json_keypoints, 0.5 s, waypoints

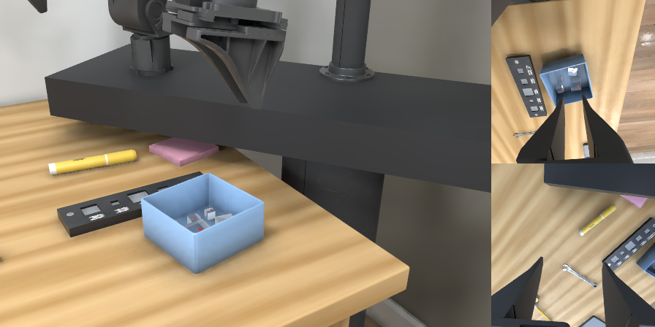R 261 -368 233, -3 1 -100, -1 100 1, 75. L 299 -32 165, 18 -7 -98, 57 82 4, 23. Camera 815 168 353, -84 -33 -44, -37 93 1
{"right": {"points": [264.0, -369.9, 352.6, 261.4, -415.9, 232.1, 260.1, -320.9, 233.3]}, "left": {"points": [277.6, -23.8, 282.6, 311.1, -14.7, 165.7, 286.7, -50.2, 163.9]}}

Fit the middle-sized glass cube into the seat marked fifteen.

{"right": {"points": [264.5, -376.8, 352.6, 262.1, -422.6, 232.0, 260.5, -327.7, 233.3]}, "left": {"points": [303.7, -32.3, 248.5, 343.1, -55.5, 135.5, 303.5, -72.4, 133.4]}}
